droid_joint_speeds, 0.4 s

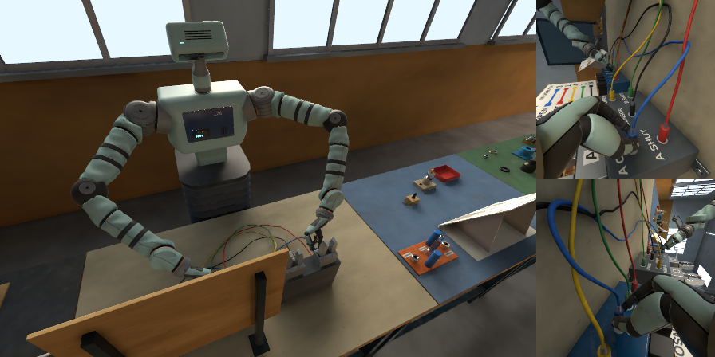R joints 58 48 -88 81 40 1 -24, 558 -140 53, 71 5 -70, -4 100 4, 1, tips 13 30 104, 13 51 105, 6 38 53. L joints 75 64 -112 85 45 20 -26, 556 257 105, 70 -4 -71, 1 100 -4, 2, tips 13 -29 104, 13 -50 105, 5 -38 53. Torso joints 344. Base. Camera 957 -119 863, -71 30 -64, 37 93 3

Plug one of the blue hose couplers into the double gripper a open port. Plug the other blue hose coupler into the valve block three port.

[0.09, -0.04, -0.11, -0.10, 0.01, 0.09, 0.03, 1.00, -0.002, -0.002, 0.003, 0.000, -0.003, -0.003, 0.000, 0.001, -0.003, 0.04, -0.06, -0.06, -0.09, -0.04, 0.06, 0.07, 1.00, 0.000, 0.000, 0.000, 0.000, 0.000, 0.000, 0.000, 0.000, 0.000, 0.000, 0.000, 0.000, 0.000]
